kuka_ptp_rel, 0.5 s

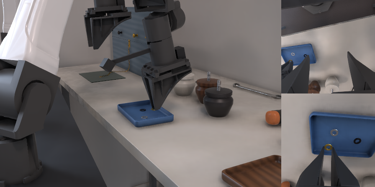R joints 40 31 96 43 98 38, 361 -44 37, 21 1 -98, -1 100 0, 15. L joints 34 2 104 70 90 32, 261 135 166, 5 -3 -100, 4 100 -3, 75. Camera 90 -712 268, 32 91 -27, 94 -34 -3

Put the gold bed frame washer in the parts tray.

R: PTP_REL {A1 0.12, A2 1.65, A3 2.13, A4 -3.76, A5 0.00, A6 0.10}
R: GRIP(11.3)
